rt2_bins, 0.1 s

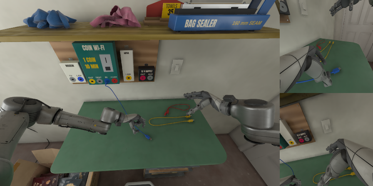R 470 -273 283, 25 70 -67, 94 -33 0, 104, tips 9 -10 133, 25 112 135, 7 113 135, -11 113 131. L 456 -29 60, -39 -44 -81, -63 77 -12, 15, tips 16 -29 122, 18 -72 124, 7 -47 80, -11 -44 71. Base. Head -3 42. Camera 138 -6 671, 74 -4 -67, -5 -100 0

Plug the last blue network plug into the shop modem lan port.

0 128 128 128 128 128 128 0 128 128 128 128 128 128 128 128 128 128 128 128 129 126 127 130 134 134 219 128 128 128 128 128 128 128 128 128 128 128 128 128 128 128 128 128
